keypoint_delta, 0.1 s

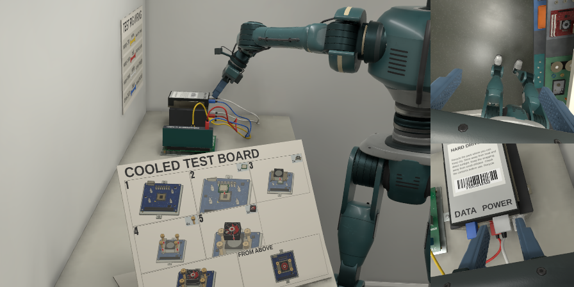R 20 552 2172, -54 84 0, 4 2 100, 38. L 606 326 1259, 0 100 0, -93 0 37, 110. Base. Camera 678, 1 33 95, 100 -3 0

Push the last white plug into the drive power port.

R509470483509505498502502498 L500500500 B500500500
